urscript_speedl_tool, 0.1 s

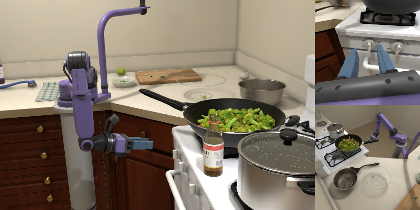R -52 544 1185, 93 19 32, 36 -17 -92, 41. Camera 1463, -1 32 95, 100 3 0

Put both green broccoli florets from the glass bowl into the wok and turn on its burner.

speedl(in_tool([-0.128, -0.030, 0.000, -0.35, 0.38, 0.40]), a=5)
rq_move(156)
